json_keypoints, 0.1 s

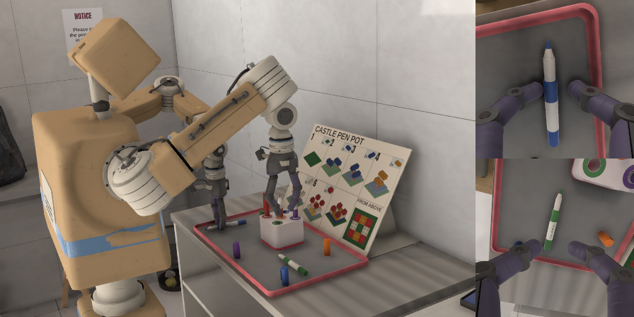R 412 -118 957, 0 0 -100, 98 22 0, 25, tips 0 -21 146, 0 21 147. L 362 187 822, 0 0 -100, 15 99 0, 25, tips 0 22 146, 0 -19 147. Base. Camera -198 -1173 1439, 41 87 -27, 89 -44 -7
{"right": {"points": [411.8, -119.0, 1077.3, 389.7, -123.3, 957.3, 433.6, -113.6, 957.3], "thumb": [0.0, -20.9, 145.7], "index": [0.0, 20.7, 146.6]}, "left": {"points": [362.1, 186.2, 941.8, 365.4, 208.7, 821.9, 358.9, 164.4, 821.8], "thumb": [0.0, 22.0, 146.4], "index": [0.0, -19.4, 146.5]}, "base": [0.0, 0.0, 0.000]}

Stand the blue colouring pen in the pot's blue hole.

{"right": {"points": [412.0, -119.2, 1077.0, 389.9, -123.5, 957.1, 433.8, -113.8, 957.0], "thumb": [0.0, -20.6, 145.8], "index": [0.0, 20.4, 146.5]}, "left": {"points": [361.6, 185.5, 939.6, 364.7, 207.8, 819.6, 358.1, 163.2, 819.6], "thumb": [0.0, 20.5, 145.7], "index": [0.0, -21.1, 146.0]}, "base": [0.0, 0.1, 0.000]}
